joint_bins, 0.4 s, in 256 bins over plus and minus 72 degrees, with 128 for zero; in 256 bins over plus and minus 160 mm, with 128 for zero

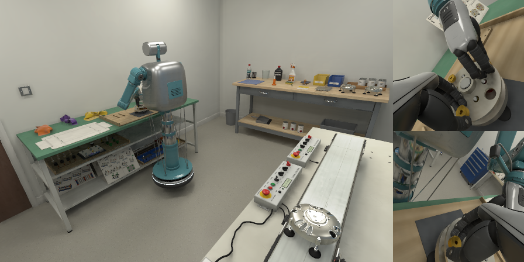R joints 70 26 -92 83 107 -61 -73, 398 -49 106, 1 -1 -100, -48 88 -1, 18, tips 14 30 124, 24 63 125, 6 63 125. L joints 26 25 -52 117 14 -78 34, 399 62 107, 0 1 -100, -90 43 0, 17, tips 16 -29 124, 24 -61 125, 7 -63 125. Torso joints 410. Base. Camera -1534 1245 739, 62 -67 -41, -75 -66 -4

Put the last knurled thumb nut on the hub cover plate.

124 144 125 160 70 160 229 7 128 128 128 128 128 128 128 128 128 148 140 118 112 191 153 57 7 128 128 128 128 128 128 128 128 128 129 128 128 128
